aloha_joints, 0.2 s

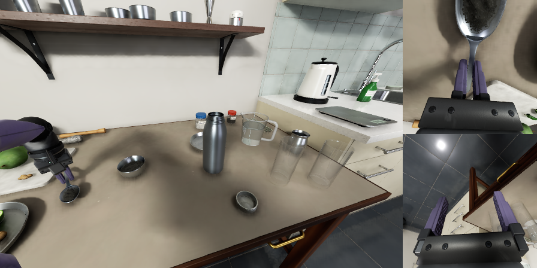R joints -3 131 40 98 -46 101 -148, 322 -231 238, 0 0 -100, 0 100 0, 68. L joints 7 108 -38 49 133 -73 21, 212 582 27, 0 0 -100, -96 27 0, 8. Torso joints 196. Camera 158 48 362, 76 44 -48, 50 -87 0
[0.118, 1.887, -0.660, 0.854, 2.326, -1.282, 0.370, 0.12, -0.045, 2.295, 0.698, 1.706, -0.809, 1.769, -2.578, 1.00, 0.196]

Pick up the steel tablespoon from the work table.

[0.276, 2.039, -0.854, 1.137, 2.379, -1.188, 0.469, 0.01, -0.044, 2.293, 0.698, 1.705, -0.810, 1.770, -2.579, 1.00, 0.196]
